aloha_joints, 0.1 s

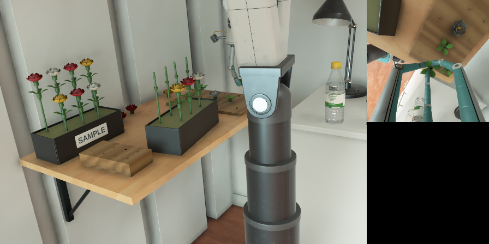R joints 76 109 -100 117 -98 67 -70, 242 -501 103, 0 -1 -100, -18 -98 1, 7, tips 0 -4 199, 10 5 200, -14 7 199. Torso joints 502. Base. Camera -235 845 498, 45 -82 -35, -89 -44 -10
[1.329, 1.907, -1.748, 2.048, -1.710, 1.173, -1.219, 0.04, 0.000, -0.004, 0.199, 0.010, 0.005, 0.200, -0.014, 0.007, 0.199, 0.502, 0.000, 0.000, 0.000]

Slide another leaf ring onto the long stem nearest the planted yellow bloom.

[1.387, 1.852, -1.638, 2.185, -1.708, 1.361, -1.051, 0.00, 0.000, -0.002, 0.198, 0.004, 0.003, 0.198, -0.008, 0.005, 0.198, 0.503, 0.000, 0.000, 0.000]
